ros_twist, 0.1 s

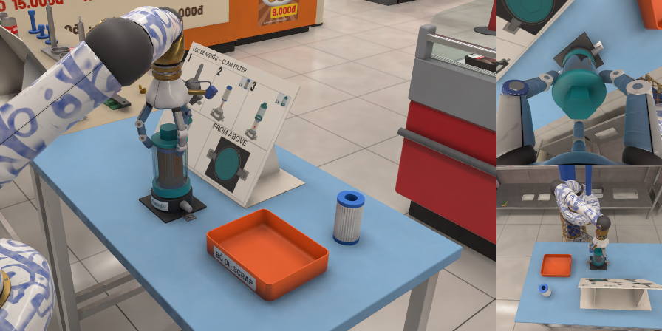R 575 -35 960, 0 0 -100, -100 -2 0, 70, tips 0 -42 146, 36 21 146, -39 22 147. Base. Camera -310 -701 1498, 78 41 -48, 48 -88 2

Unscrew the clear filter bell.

twist: {linear: {x: 0.000, y: 0.000, z: 0.000}, angular: {x: -0.02, y: 0.03, z: 0.40}}
gripper: {position: 0.055}
thumb: {thumb_x: 0.000, thumb_y: 0.000, thumb_z: 0.000}
index: {index_x: 0.000, index_y: 0.000, index_z: 0.000}
middle: {middle_x: 0.000, middle_y: 0.000, middle_z: 0.000}
cmd_vel: {linear: {x: 0.000, y: 0.000}, angular: {z: 0.00}}
